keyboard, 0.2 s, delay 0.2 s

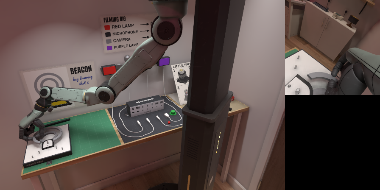R -605 644 795, 3 99 -13, -86 -3 -50, 2, tips 23 40 129, 25 68 131, 8 54 76, -14 51 68. Base. Camera 1493, -1 45 89, 100 3 0

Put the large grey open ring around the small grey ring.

> a1 r1 i1 q2 x2
